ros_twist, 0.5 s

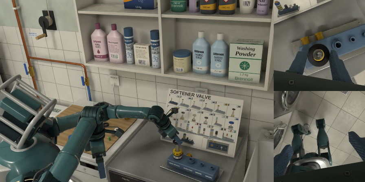R 311 -165 345, 0 0 -100, 0 -100 0, 110. L 693 135 162, 49 10 -87, 20 -98 0, 40. Base. Camera 322 -1096 1092, 14 88 -45, 98 -20 -9

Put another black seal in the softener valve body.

right_twist: {linear: {x: 0.000, y: 0.000, z: 0.000}, angular: {x: 0.00, y: 0.00, z: 0.00}}
right_gripper: {position: 0.110}
left_twist: {linear: {x: 0.001, y: 0.000, z: -0.075}, angular: {x: 0.00, y: 0.00, z: 0.00}}
left_gripper: {position: 0.034}
cmd_vel: {linear: {x: 0.000, y: 0.000}, angular: {z: 0.000}}
